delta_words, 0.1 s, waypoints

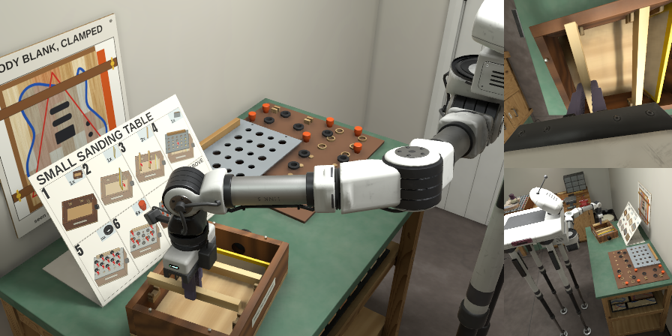R -111 791 756, -1 100 0, 39 0 92, 13. Base. Camera 1758, 0 57 82, 100 0 0

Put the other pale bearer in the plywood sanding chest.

R down 6 near 2 cw 1 close 13 B499500500
